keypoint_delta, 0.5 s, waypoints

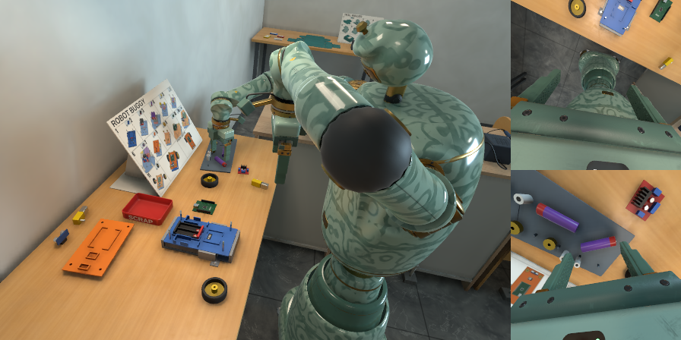R -83 672 1060, 0 100 0, 65 0 -76, 77. L 84 378 576, 0 100 0, 1 0 100, 110. Base. Camera 728, 5 57 82, 100 -9 0

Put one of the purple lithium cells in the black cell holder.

R505518497499499500499499501 L500500500 B500500500
